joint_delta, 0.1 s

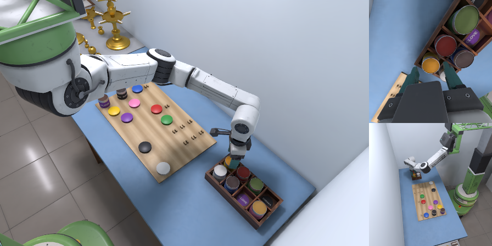R joints -23 63 99 83 -64 -79 -20, 760 -206 100, 0 0 -100, -69 -72 0, 64. Torso joints 554. Base. Camera 279 -462 935, 42 47 -78, 77 -64 3

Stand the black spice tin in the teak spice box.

R455528503562481476491500
